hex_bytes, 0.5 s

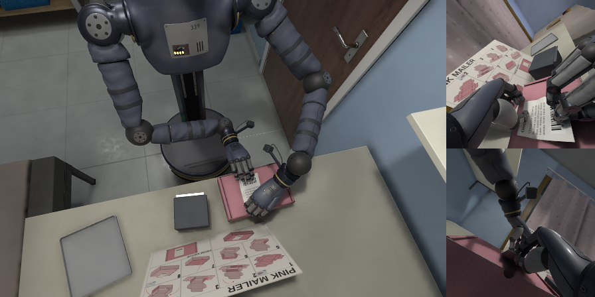R 126 816 235, 34 50 -80, 14 -86 -49, 0, tips 14 39 124, 21 52 125, 4 53 125, -12 49 121, -28 49 110. L 133 826 142, -20 96 -19, 71 28 65, 21, tips 16 -31 123, 21 -66 125, 4 -67 125, -12 -68 121, -27 -70 109. Base. Camera 1739, 3 92 39, 100 -4 0

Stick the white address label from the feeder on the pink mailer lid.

7FD84D8008008008008DF80B6B07FE8019017FF8008EE80180091980C8019117FF800800800800800800A247EC8337FE800800800800800800800800800800800800800800800
